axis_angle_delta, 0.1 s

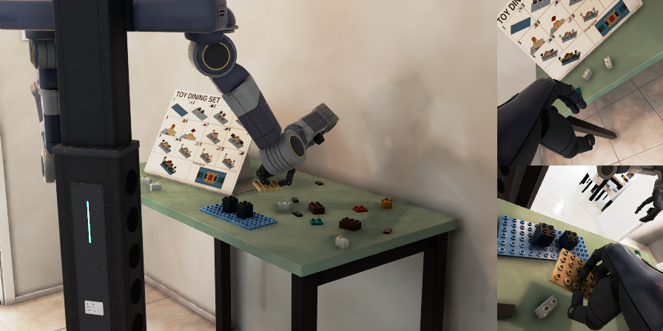R 378 -285 824, -6 14 -99, -37 92 15, 11, tips 17 28 107, 18 64 108, 6 45 63, -10 42 56, -22 41 51. L 381 289 886, 0 0 -100, -82 57 0, 41, tips 15 -18 124, 24 -75 126, 7 -75 126, -10 -40 66, -21 -39 60. Base. Camera -1655 -800 1413, 93 27 -24, 28 -96 -1

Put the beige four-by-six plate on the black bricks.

right position: -2.4 1.7 0.0; rotation: 0.05 0.02 1.00 9.5; gripper: 0.0; thumb: 0.0 0.3 -0.2; index: 0.1 -0.5 -0.2; middle: 0.0 0.0 0.0; ring: 0.0 0.0 0.1; little: 0.0 0.0 0.0
left position: 0.0 0.0 0.0; gripper: 4.2; thumb: 0.0 0.0 0.0; index: -0.1 0.0 0.0; middle: 0.0 0.0 0.0; ring: 0.0 0.0 0.0; little: 0.0 0.0 0.0
base: 0.0 0.0 0.0
